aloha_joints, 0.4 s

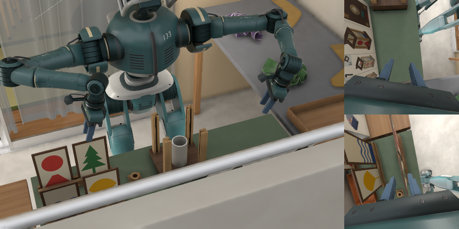R joints 121 69 -111 132 -86 102 151, 333 -315 227, 3 -28 -96, -100 0 -3, 32. L joints 104 79 -103 103 -68 89 -86, 384 361 188, -12 -32 -94, -94 34 0, 42. Torso joints 374. Base. Camera 1559 -474 1378, -70 27 -66, 36 93 0
[1.807, 1.384, -1.793, 1.803, -1.180, 1.550, -1.508, 0.38, 2.111, 1.196, -1.946, 2.308, -1.506, 1.775, 2.633, 0.29, 0.374, 0.000, 0.000, 0.000]

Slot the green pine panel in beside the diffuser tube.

[1.807, 1.382, -1.794, 1.804, -1.181, 1.550, -1.506, 0.38, 2.044, 1.207, -1.977, 2.318, -1.575, 1.721, 2.649, 0.29, 0.374, 0.000, 0.000, 0.000]
